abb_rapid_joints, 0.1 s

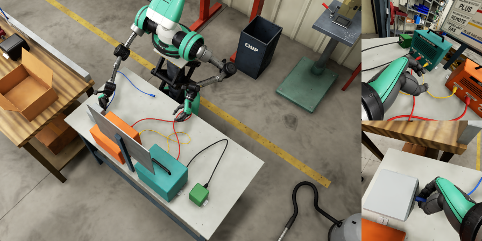R joints 63 7 -49 59 19 -93 140, 662 -89 63, 46 35 -82, -6 -91 -42, 8, tips 10 36 123, 17 59 125, 1 60 124, -10 43 56, -22 42 51. L joints -36 49 41 137 32 -51 102, 444 400 196, 71 -41 -57, -51 -86 -1, 28, tips 15 -26 124, 24 -69 125, 6 -68 125, -10 -40 66, -22 -39 59. Torso joints 290. Base. Camera 1189 1077 1936, -37 -32 -87, -63 77 -1
T_ROB_R: MoveAbsJ [62.9,6.6,-48.6,58.7,19.5,-92.8,140.4], vmax, fine, tool0;
T_ROB_R: g_MoveTo 8.4;
T_ROB_R: Set_thumb [9.8,36.2,122.8];
T_ROB_R: Set_index [17.1,59.1,124.8];
T_ROB_R: Set_middle [0.9,60.0,124.5];
T_ROB_R: Set_ring [-9.9,42.9,55.7];
T_ROB_R: Set_little [-21.9,41.6,51.2];
T_ROB_L: MoveAbsJ [-36.4,49.0,41.4,136.7,31.9,-50.7,101.7], vmax, fine, tool0;
T_ROB_L: g_MoveTo 27.8;
T_ROB_L: Set_thumb [14.7,-25.7,124.1];
T_ROB_L: Set_index [23.8,-68.6,125.4];
T_ROB_L: Set_middle [6.3,-68.3,125.5];
T_ROB_L: Set_ring [-9.8,-40.2,65.7];
T_ROB_L: Set_little [-21.7,-39.3,59.5];
Set_torso [290.0];
Set_base [0.0,0.0,0.0];

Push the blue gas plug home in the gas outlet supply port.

T_ROB_R: MoveAbsJ [63.7,5.5,-48.6,56.0,19.4,-91.3,140.0], vmax, fine, tool0;
T_ROB_R: g_MoveTo 0.0;
T_ROB_R: Set_thumb [24.3,73.1,103.0];
T_ROB_R: Set_index [19.9,37.0,115.1];
T_ROB_R: Set_middle [4.9,43.0,115.5];
T_ROB_R: Set_ring [-10.0,42.6,55.8];
T_ROB_R: Set_little [-21.6,41.6,51.2];
T_ROB_L: MoveAbsJ [-36.0,49.5,40.9,136.2,31.8,-50.7,101.9], vmax, fine, tool0;
T_ROB_L: g_MoveTo 27.9;
T_ROB_L: Set_thumb [14.2,-25.6,124.4];
T_ROB_L: Set_index [23.0,-68.7,125.4];
T_ROB_L: Set_middle [5.8,-68.4,125.5];
T_ROB_L: Set_ring [-9.8,-40.2,65.3];
T_ROB_L: Set_little [-21.5,-39.3,59.5];
Set_base [-0.1,0.0,0.0];
